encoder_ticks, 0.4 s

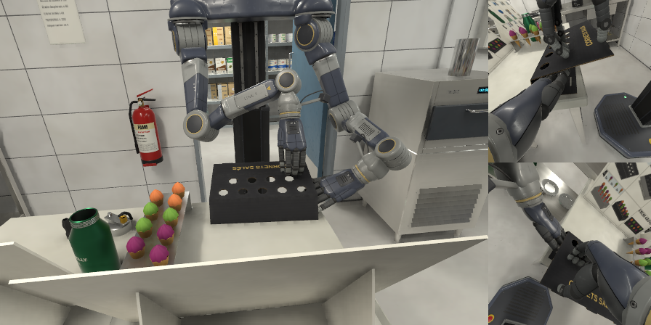R joints -15 34 -54 93 7 -106 71, 354 92 105, -27 2 -96, 96 -5 -27, 58, tips 15 11 124, 21 84 124, 4 83 125, -12 84 122, -27 85 110. L joints 43 29 -49 61 67 -96 -70, 397 168 -3, -42 -16 -89, -25 97 -6, 28, tips 55 -104 74, 26 -140 101, 5 -154 102, -17 -144 98, -40 -122 86. Torso joints 691. Base. Camera 1067 -94 434, -91 4 -40, 7 100 -4
1880,2434,1439,3108,2129,841,2851,58,15,11,124,21,84,124,4,83,125,-12,84,122,-27,85,110,2539,2379,1495,2744,2810,953,1257,28,55,-104,74,26,-140,101,5,-154,102,-17,-144,98,-40,-122,86,691,0,0,2048

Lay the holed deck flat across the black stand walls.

1883,2437,1442,3099,2132,847,2845,56,15,14,124,21,82,126,4,82,125,-13,82,121,-27,83,109,2532,2384,1491,2736,2802,952,1269,28,56,-104,74,27,-143,97,5,-153,102,-17,-137,105,-43,-122,86,691,0,0,2048
